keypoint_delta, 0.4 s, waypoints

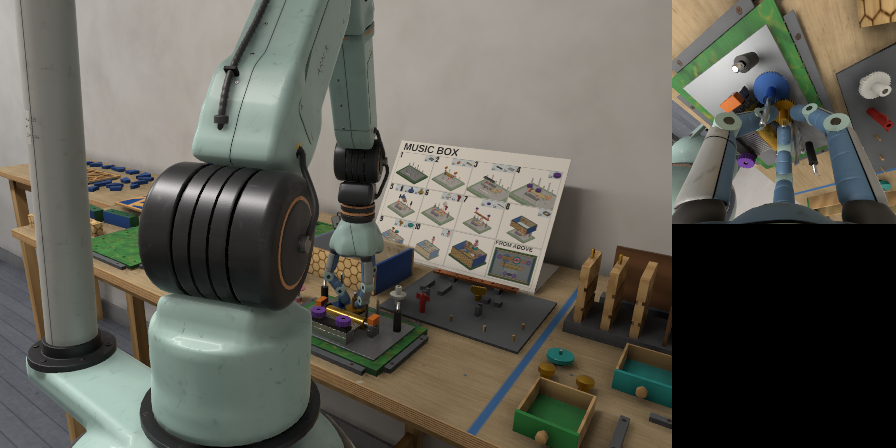R 40 412 862, 0 100 0, 99 0 -13, 17, tips 0 -17 147, 15 8 147, -14 8 147. Base. Camera 466, 0 30 95, 100 -1 0

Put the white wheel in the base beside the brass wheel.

R501444501t500501500i499500500m500500500 B500500500
